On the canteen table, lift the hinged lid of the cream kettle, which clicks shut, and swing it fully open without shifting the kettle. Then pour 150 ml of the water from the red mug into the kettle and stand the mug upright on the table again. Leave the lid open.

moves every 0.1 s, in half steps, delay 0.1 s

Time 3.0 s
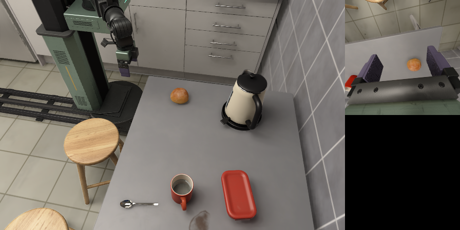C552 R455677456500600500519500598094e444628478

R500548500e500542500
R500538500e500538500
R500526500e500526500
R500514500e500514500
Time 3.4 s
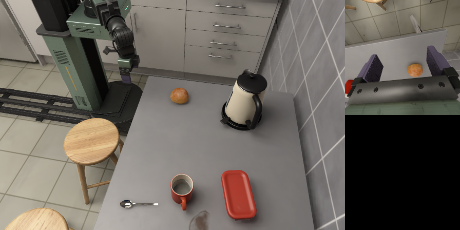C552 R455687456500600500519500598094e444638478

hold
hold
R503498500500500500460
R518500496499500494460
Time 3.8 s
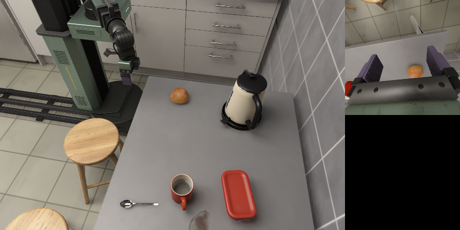C552 R455688456500600500519500598094e444640478

R537500491497498488460
R559498485497498480466
R579494482495498474500
R601490476493498467500
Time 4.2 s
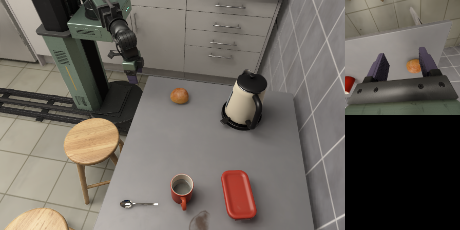C552 R463688454509600499518500598057e447640477

R616484473492498461500
R623480470493496460500
R623476470493496460500
R625470471493498460500
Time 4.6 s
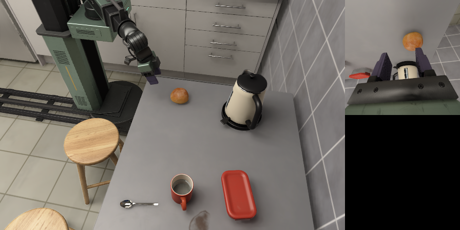C552 R487685448535594494516500599052e457640472

R622466472493498462500
R621462473493498462500
R622460472493498462500
R619458472493498462500
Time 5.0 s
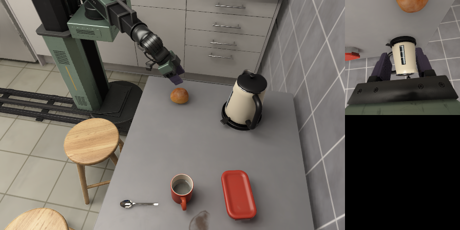C552 R514678442559580491514501599052e471639467

R618456474493500462500
R618454474493500462500
R618452474494500465500
R618452474495500466500
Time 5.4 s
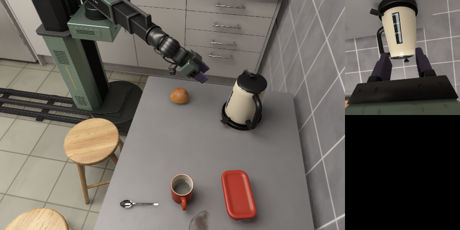C552 R540669436578561488514502599052e486640461

R615456477497500470500
R602464482498498476500
R584472488499498482500
R565480494500500487500
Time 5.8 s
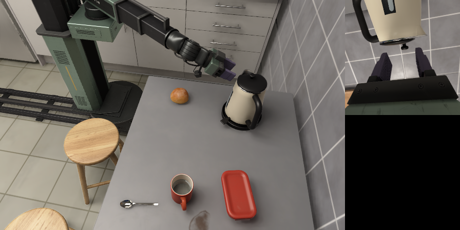C552 R565661431589543487513501599052e504640455

R545488497500500493500
R523494500501498496500
hold
R500498500
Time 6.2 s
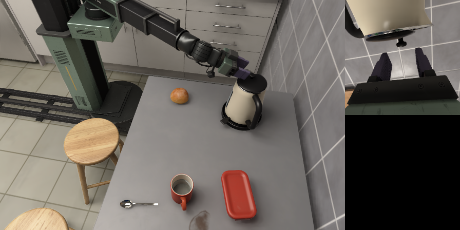C552 R575658430592537488513500599052e513640453

hold
hold
R507502498499498502500
R516504495500496503500
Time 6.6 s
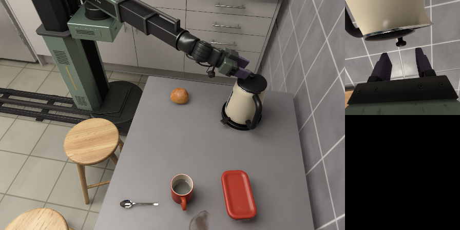C552 R576658430592537488512500599052e512640453

R526508495501496506500
R531512496501496508500
R530512497501498508500
R527510498500500507500
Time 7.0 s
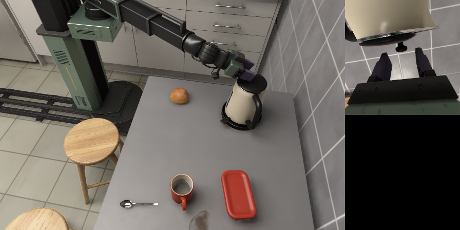C552 R581660429591541491510500600052e518640451

R520508500501500506500
R513506500
R506502499
hold
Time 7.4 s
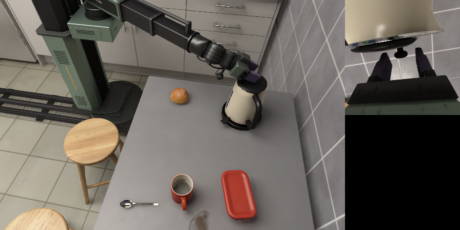C552 R585661429589544492509500600052e523640450

R500500500500500500466
hold
hold
hold
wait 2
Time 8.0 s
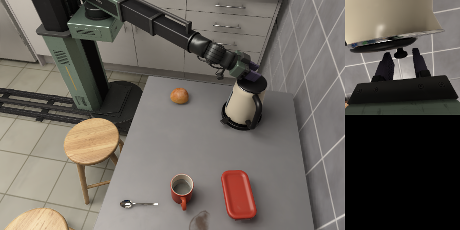C552 R585661429589544492509500600034e523640450

hold
hold
R500500500500500500494
hold
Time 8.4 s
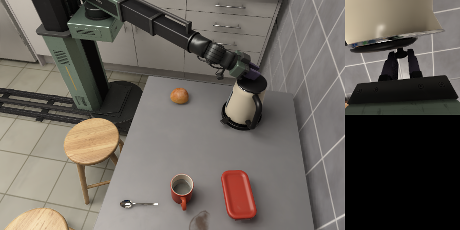C552 R585661429589544492510500600023e523640450

hold
hold
hold
R500498497504500498500
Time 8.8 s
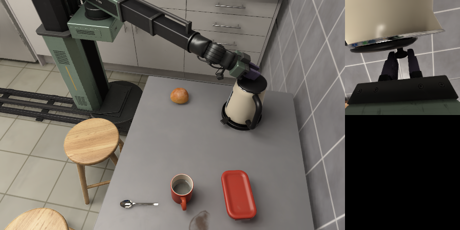C552 R585661429589544492510500600023e523640450

R498494496508500496500
R499490494516500492500
R499486492521502489500
R501484488526502489500
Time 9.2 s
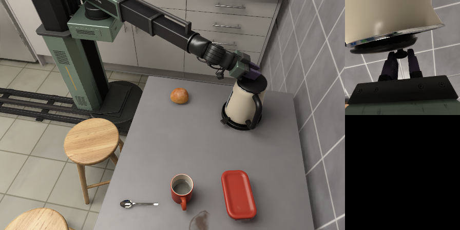C552 R585660429591542495509493599023e523640448

R501480486531502486500
R500480483532502487500
R500480480534504488500
R501482478536504489500
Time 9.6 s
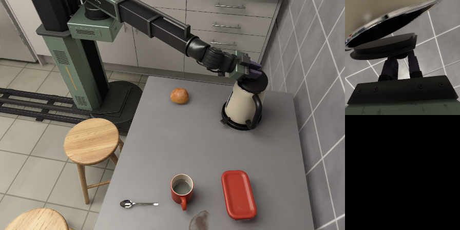C552 R585656426594534502509471595023e521640443

R501484478534504491500
R503484477533504493500
R502486474535504494500
R502488474534504495500
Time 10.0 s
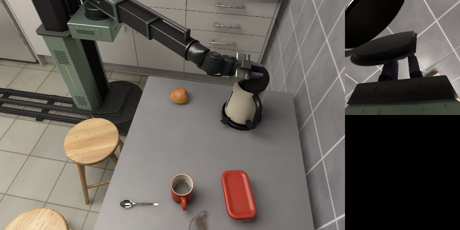C552 R585652422596527507509446584023e521640436

R502490474534502495500
R503492472534502498500
R503494472536502499500
R503496472534500501500
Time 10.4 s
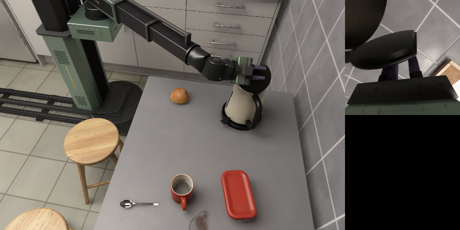C552 R585650417597522512509425566023e521640430

R505498471533500503500
R505500471532500504500
R503502472532498507500
R503504472531498509500
